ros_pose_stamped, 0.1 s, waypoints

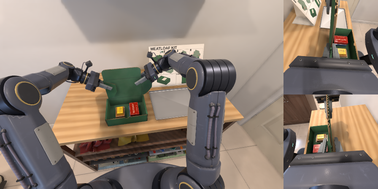R 550 -53 198, -1 82 -57, 100 0 -1, 24. L 548 105 174, -1 -82 -57, -100 1 2, 7. Base. Head -8 47. Camera 52 -11 624, 67 -10 -73, -14 -99 0
right_pose: {position: {x: 0.5503, y: -0.0530, z: 0.1983}, orientation: {x: -0.629, y: -0.626, z: -0.323, w: 0.330}}
right_gripper: {position: 0.0244}
left_pose: {position: {x: 0.5475, y: 0.1053, z: 0.1743}, orientation: {x: 0.628, y: -0.626, z: 0.320, w: 0.333}}
left_gripper: {position: 0.0071}
base: {forward: 0.0000, left: 0.0000, turn_left: 0.000}
head: {pan: -0.140, tilt: 0.821}

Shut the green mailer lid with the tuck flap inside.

right_pose: {position: {x: 0.5499, y: -0.0941, z: 0.2267}, orientation: {x: -0.633, y: -0.623, z: -0.321, w: 0.328}}
left_pose: {position: {x: 0.5481, y: 0.1051, z: 0.1743}, orientation: {x: 0.631, y: -0.622, z: 0.324, w: 0.330}}
left_gripper: {position: 0.0005}
base: {forward: 0.0005, left: -0.0004, turn_left: 0.000}
head: {pan: -0.137, tilt: 0.822}
